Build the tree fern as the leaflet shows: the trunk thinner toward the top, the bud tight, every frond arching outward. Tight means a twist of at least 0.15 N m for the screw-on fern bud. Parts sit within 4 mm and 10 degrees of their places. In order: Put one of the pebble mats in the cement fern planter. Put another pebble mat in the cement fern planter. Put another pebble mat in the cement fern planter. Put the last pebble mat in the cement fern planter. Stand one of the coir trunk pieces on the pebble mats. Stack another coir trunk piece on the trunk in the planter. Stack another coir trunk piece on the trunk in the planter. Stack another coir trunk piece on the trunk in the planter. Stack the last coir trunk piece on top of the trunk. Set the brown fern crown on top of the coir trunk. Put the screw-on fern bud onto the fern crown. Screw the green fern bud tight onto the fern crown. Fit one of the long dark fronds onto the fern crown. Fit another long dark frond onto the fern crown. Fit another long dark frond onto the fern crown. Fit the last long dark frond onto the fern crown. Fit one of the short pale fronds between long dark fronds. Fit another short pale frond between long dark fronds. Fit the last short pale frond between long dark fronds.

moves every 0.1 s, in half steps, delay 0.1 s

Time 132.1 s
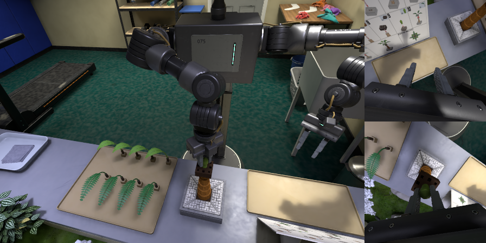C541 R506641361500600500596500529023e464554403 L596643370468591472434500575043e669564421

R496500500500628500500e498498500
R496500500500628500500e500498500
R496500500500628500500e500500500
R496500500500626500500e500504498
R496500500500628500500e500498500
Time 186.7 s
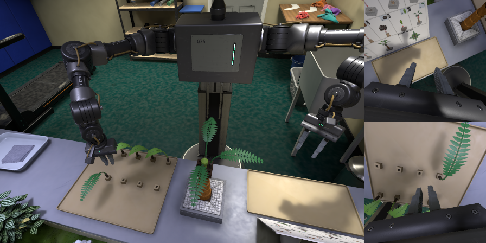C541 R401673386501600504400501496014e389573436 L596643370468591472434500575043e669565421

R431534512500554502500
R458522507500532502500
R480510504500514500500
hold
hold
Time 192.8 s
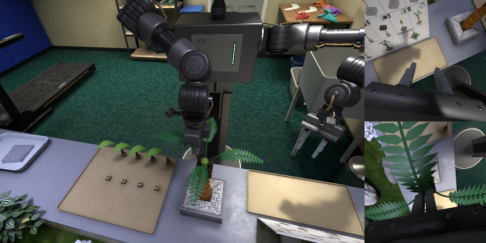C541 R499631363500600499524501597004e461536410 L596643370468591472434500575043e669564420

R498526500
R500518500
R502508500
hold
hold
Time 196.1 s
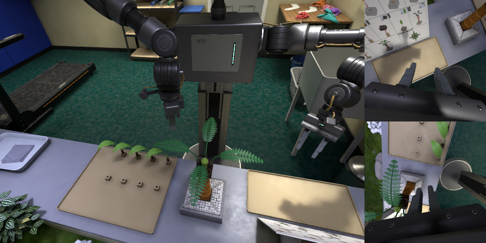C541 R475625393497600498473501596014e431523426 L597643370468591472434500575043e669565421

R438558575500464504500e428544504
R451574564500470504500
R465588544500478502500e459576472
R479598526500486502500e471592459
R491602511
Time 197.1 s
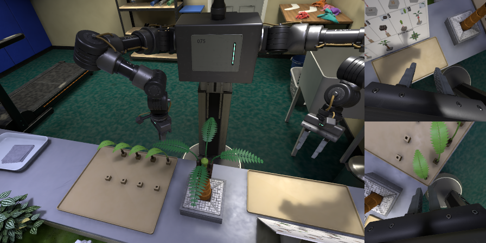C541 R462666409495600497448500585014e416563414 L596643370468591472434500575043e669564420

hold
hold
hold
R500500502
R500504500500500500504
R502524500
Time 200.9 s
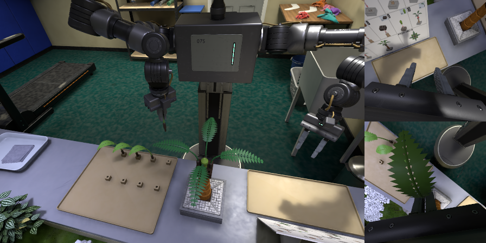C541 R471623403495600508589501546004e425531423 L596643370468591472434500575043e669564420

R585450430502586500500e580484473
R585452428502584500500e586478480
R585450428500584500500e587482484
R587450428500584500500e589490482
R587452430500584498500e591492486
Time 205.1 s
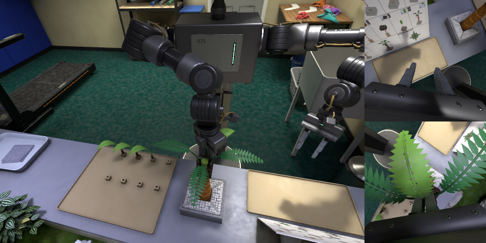C541 R513636366511599506553499415004e462549404 L596643370468591472434500575043e669564420

R498506500502500502507
hold
R500506502500500500500
R498488500
R496464498
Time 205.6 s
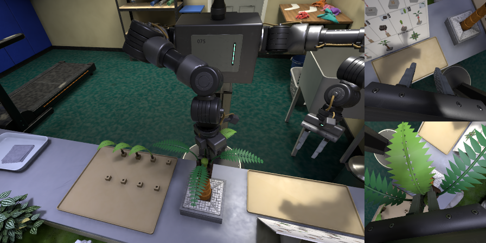C541 R513636366511599507553500415011e463549404 L596643370468591472434500575043e669564420

R494432499
R492406503500496500500
R474414517500478500500
R442448541500448500500e453438533
R412488562500424502500
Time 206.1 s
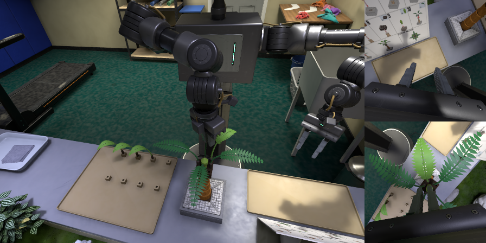C541 R508619369510599508566500425011e459536410 L597643370468590472434500575043e669564420

R397510570500412502500
R397520572500410500500
R399524571498408500500
R401522571498408500500
R401522571498410502500e434472541
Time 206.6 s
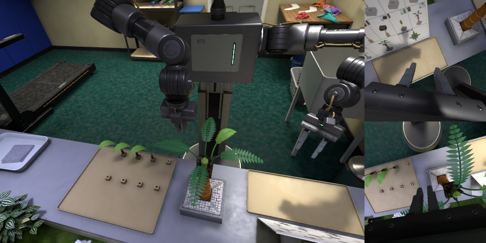C541 R485623384502599511599500483011e443530417 L596643370468591472434500575043e669564420

R399522569500410502500e430480542
R401522569500410500500e418498539
R401522567500410500500e400518539
R401522567498410498500e400524545
R403528567498408498500e397538548
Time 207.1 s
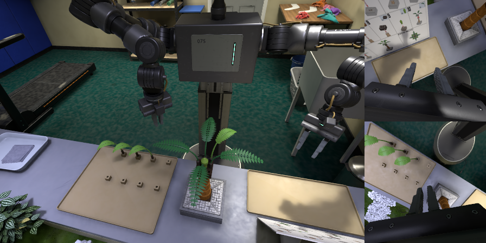C541 R459629402494600507578500562011e418529429 L596643370468591472434500575043e669564421

R408536564500404500500e400548545
R423554553500402500500e421558531
R442578539500402500500e441562515
R466594522500408498500e455582493
R485602510500418498500e466598480
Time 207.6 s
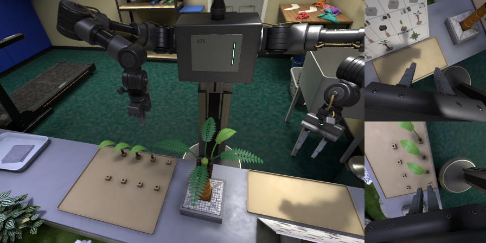C541 R442644414493600500508501600011e399544435 L596642370468591472434500575043e669564421

R496604502500424498500
R500604500500428500500
R500594500500436500500e488594481
R500574500500450500500e487582491
R500548500500468498500
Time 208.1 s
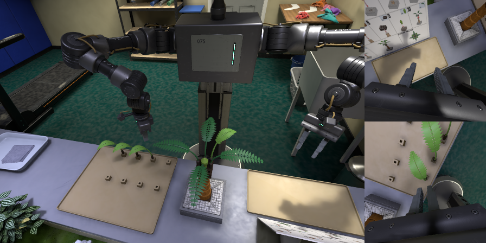C541 R441668414494600497453500589011e395567430 L596643370468591472434500575043e669564420

hold
R500504500498496500500
hold
R500500502500500500500
R500500500
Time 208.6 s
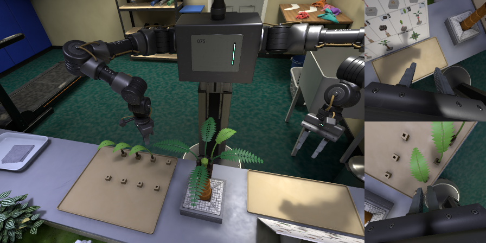C541 R441670414495600496448501585011e395570430 L596643370468591472434500575043e669564420

hold
hold
hold
R502498500
R504498500
hold
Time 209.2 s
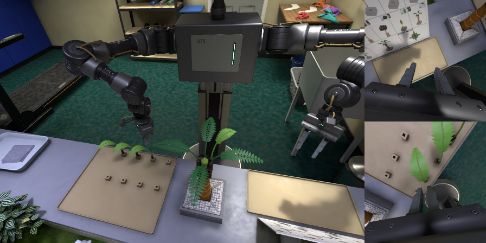C541 R441670414495600496448501585011e395570430 L596643370468591472434500575043e669564420

hold
hold
R500526500500500500507
R500552500
R500578500
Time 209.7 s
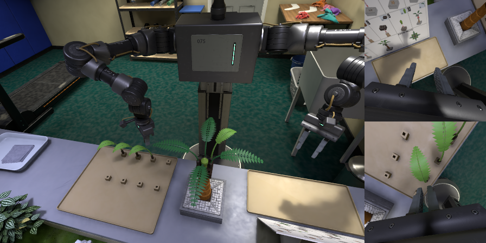C541 R442675414495600496448500585018e395573429 L596643370468591472434500575043e669564420

R500584498
R500578500
R500560500
R500534502
R500514500500500500500
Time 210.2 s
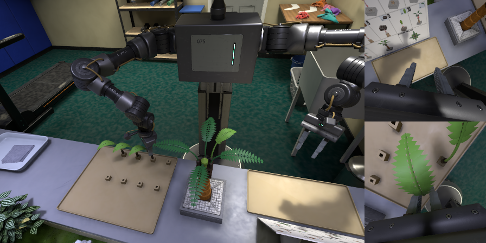C541 R442691414495600497448500585018e396586427 L596643370468591472434500575043e669564420

R500500500
hold
hold
R500500500500500500482
hold
hold
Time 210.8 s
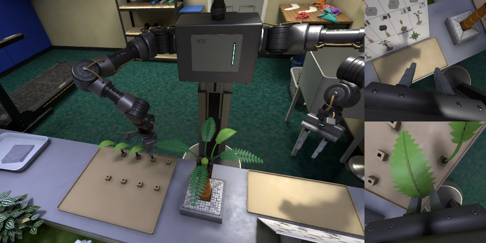C541 R442691414495600497448500585010e397586427 L596643370468591472434500575043e669564420

hold
hold
hold
R500486500
R500462500e498464498
R504428500
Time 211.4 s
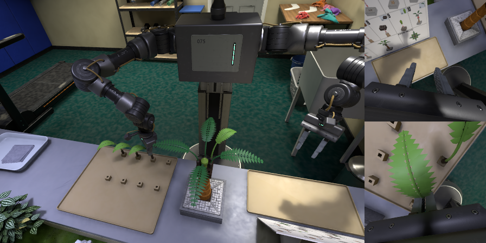C541 R442689414495600497448500585004e396584427 L596643370468591472434500575043e669564420

R512402499
R518384498
R522380498
R524378495e517400504
R526376495e517394510
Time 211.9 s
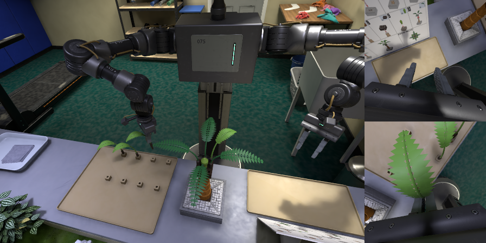C541 R445665414495600496448501585004e397568428 L596643370468591472434500575043e669565420

R526376495
R526376497
R526378495
R526376495e524404536
R527378493e533392545
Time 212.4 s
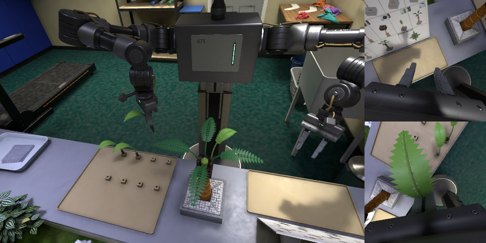C541 R452632412495600496448500585004e402540434 L596643370468591472434500575043e669564420

R533378486e541396544
R541390469500500500500e551416525
R555410448e564440497
R564436425498500502500
R571460410
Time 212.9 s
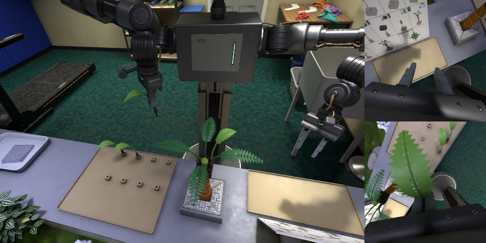C541 R463607403494600496448500585004e416521438 L596643370468591472434500575043e669564420

R575474399498500502500
R575482399498500502500e614480453
R572484402496498504500e621480463
R571482400
R573482399494498503500
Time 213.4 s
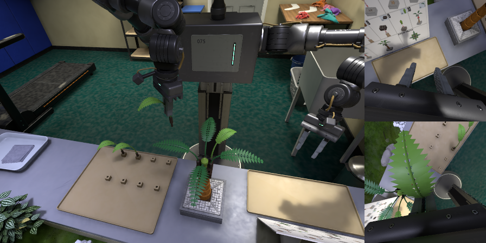C541 R481602379492600496447499585004e443517426 L596643370468591472434500575043e669564420

R573484397496500502500
R570502404496500502500
R563530415496500502500
R545564437
R522590465
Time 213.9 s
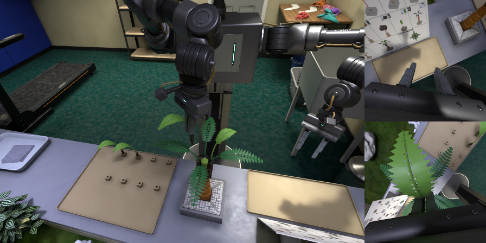C541 R497605358490599494447500585004e470526416 L597643370468591472434500575043e669564420

R504594485
R496580496498500500500
R496550500
R498524502
hold
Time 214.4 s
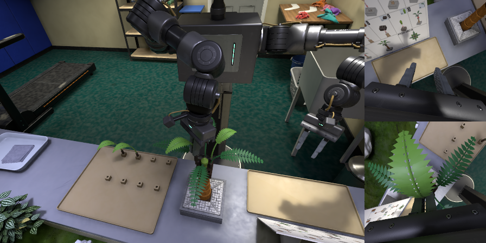C541 R498621356490599493447501585004e469535411 L596643370468591472434500575043e669564420

hold
hold
hold
hold
hold
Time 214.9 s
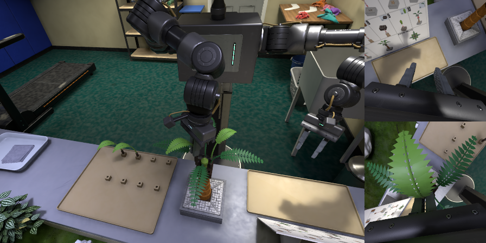C541 R498621356490599493447501585004e469535411 L596643370468591472434500575043e669564420

R498500500
hold
hold
hold
hold
R504520504
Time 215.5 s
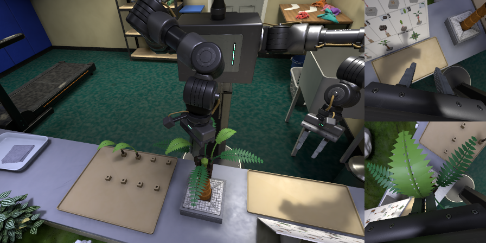C541 R497622356490599493447501585004e469535411 L596643370468591472434500575043e669564420

R509540505
R509550505
R504544502
R500530500
R500520502
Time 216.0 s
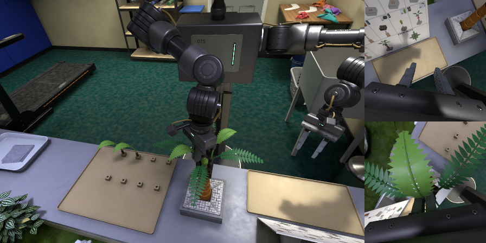C541 R499631357490599493447500585004e469541408 L596643370468591472434500575043e669564420

R500510502
hold
R498502498
hold
hold
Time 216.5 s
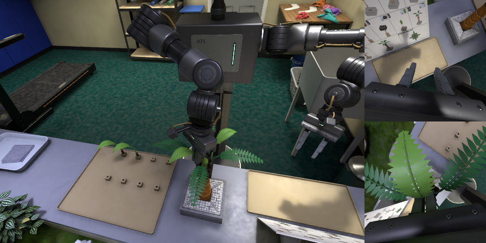C541 R499632357490599493447500585004e468541408 L596643370468591472434500575043e669564420

R500508500500500502500
R500516500
R498522500
R498518500
hold
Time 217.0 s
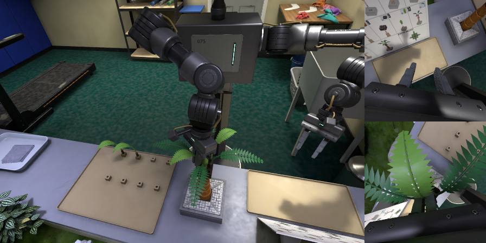C541 R499635357489599493447500585004e469543407 L596643370468591472434500575043e669564420

R498506502
hold
hold
R498506500502500500510
R498506500500500500507
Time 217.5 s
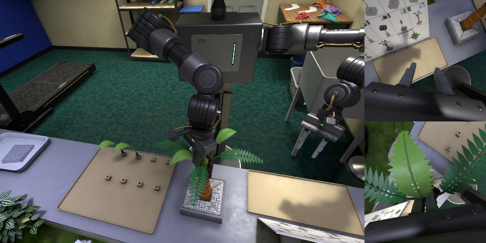C541 R499636357489599493447500585004e468544407 L596643370468591472434500575043e669564420

hold
R500500500
R502486502
R504464504
R504434504
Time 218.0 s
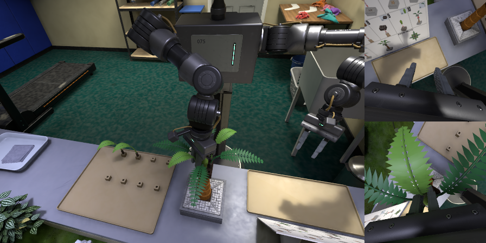C541 R499634357489599493447500585011e469542407 L596643370468591472434500575043e669564420

R504406504
R495398509e499444528
R478406521
R452440537502500500500
R426480556
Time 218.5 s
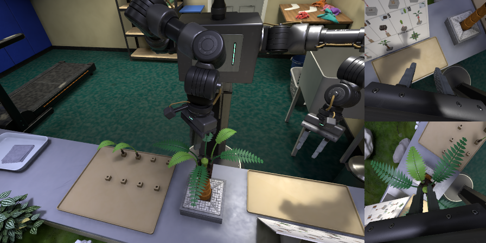C541 R496613361489599492447501585011e464529414 L597643370468590472434500575043e669564420

R409514568502500498500
R403526573502500496500
R405526573
R408526575
R410526574504500500500
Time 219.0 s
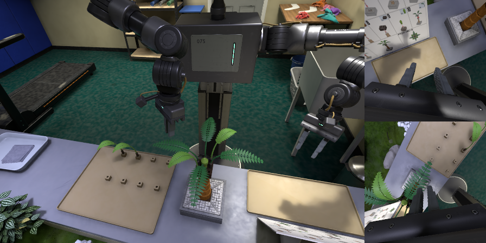C541 R473618378491599493447501585011e435527421 L596643370468591472434500575043e669564420

R409526572504502498500
R407526573
R407526573502500498500
R406526575e408514562
R408526575502500498500e411518568
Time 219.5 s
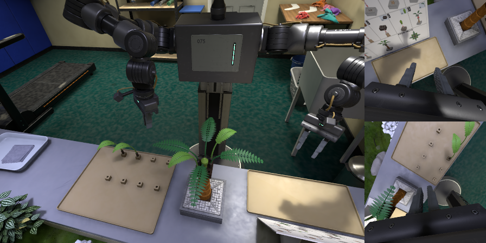C541 R450624396493600494447501585011e410531433 L596643370468591472434500575043e669564420

R409524572e413522572
R409526572e414532576
R411532570502500500500e420538577
R413544568504502498500e424550577
R428560556
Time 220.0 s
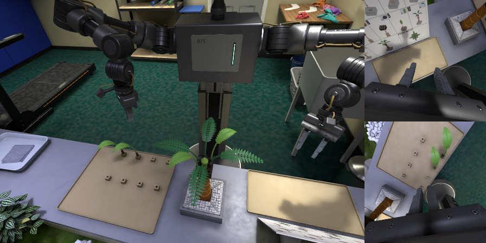C541 R429632413495600495447501585011e389539452 L596643370468591472434500575043e669565421

R446578542
R469594526e462582504
R485604512e474586485
R494606503e485590473
R498604500e493584473
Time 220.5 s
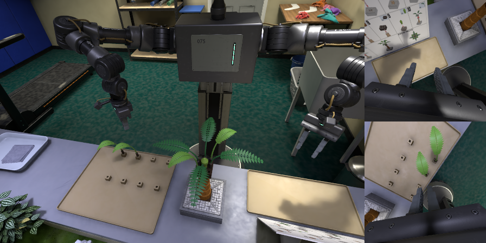C541 R421652419495600497448500585011e381554455 L596643370468591472434500575043e669564421

R500592502e494582481
R500572500e493564491
R502546500
hold
R502504500
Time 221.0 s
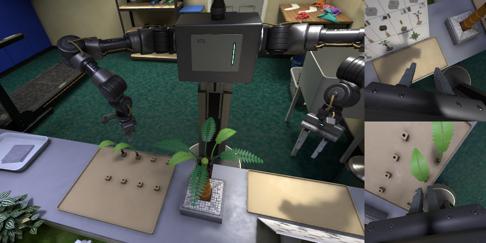C541 R421671419495600497448500585011e380572450 L596643370468591472434500575043e669564420

hold
hold
R500524500500500500507
R500552498
R500578500e503558488
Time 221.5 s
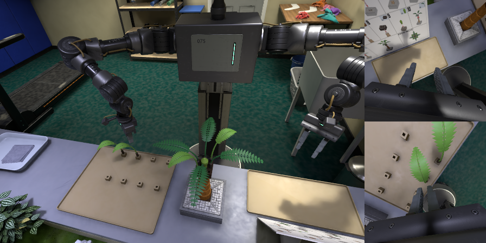C541 R421675419495600496448500585018e380575449 L596643370468591472434500575043e669564420

R500584500e505570493
R500576500e505560493
R500560500e503538494
R500534500e506522495
hold
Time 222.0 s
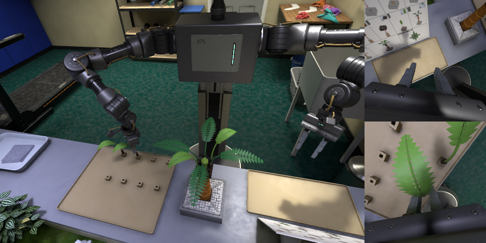C541 R421691419495600497448500585018e381586447 L596642370468591472434500575043e669564420

hold
hold
hold
R500500500500500500482
hold
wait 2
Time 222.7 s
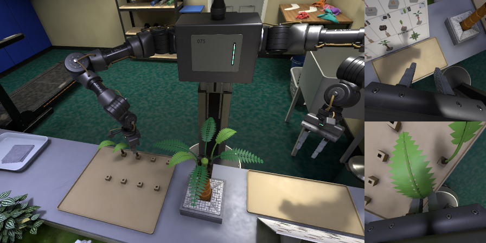C541 R421691419495600496448500585005e381587447 L596643370468591472434500575043e669564420

hold
hold
R500488500
R500466500
R513442493500508500500
R536428482500522500500
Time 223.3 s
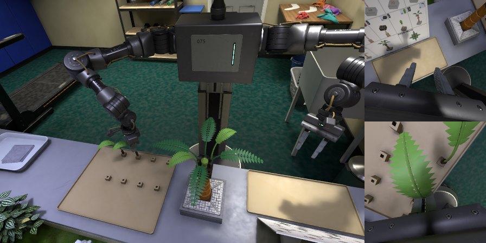C541 R421687419495600497448500586004e381585447 L596643370468591472434500575043e669564420

R559426467500534500500
R574428458500544502500e554448422
R580432455500548504500
R584430455500550502500
R584432457500550502500e582432425
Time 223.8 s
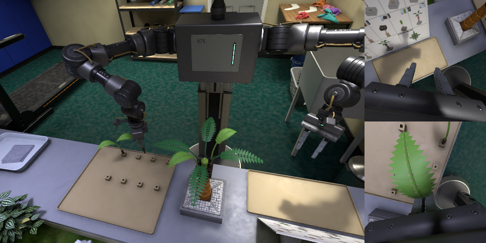C541 R438668409492600498482500598004e394572430 L596643370468591472434500575043e669564420

R582432457500552502500e587426432
R580432457500550502500e584428444
R582432457500550502500e586428454
R582432455500550502500e586428462
R584430455500552502500
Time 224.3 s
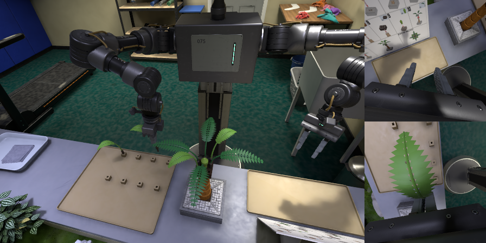C541 R458651398490600502525500597004e415554417 L596643370468591472434500575043e669564420

R584432457500550502500e588444474
R582430457500550502500e589440482
R582432457500550502500e587446486
R584432457502550500500e587452490
R582434457502548502500e592454494
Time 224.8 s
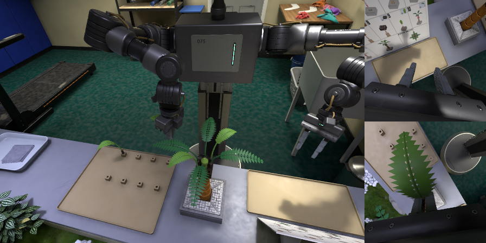C541 R479635388491599507563500577004e437541412 L596643370468591472434500575043e669564420

R581434453500548502500e592462496
R579444449500542502500e596470497
R574456440500532500500e602478499
R560472439500520500500
R542486447
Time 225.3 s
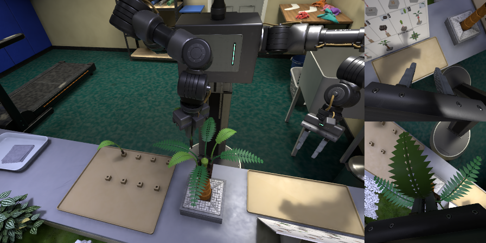C541 R497622374493599511584500554004e461534411 L596643370468591472434500575043e669565420

R524496465
R508502483
hold
hold
hold
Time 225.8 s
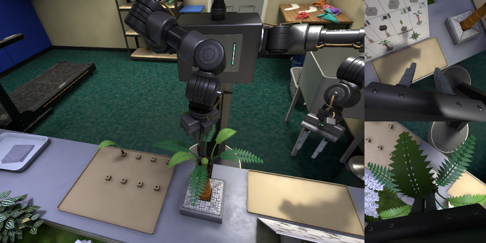C541 R501622370493599511585500553004e467535411 L596643370468591472434500575043e669565420

R502520496
R503540492
R503548492
R501542494
R502532500500500500500
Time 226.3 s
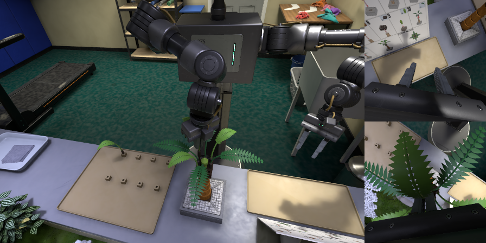C541 R501629368493599511585500553004e468541408 L596643370468591472434500575043e669565420

R500520502
R500512502
hold
hold
hold
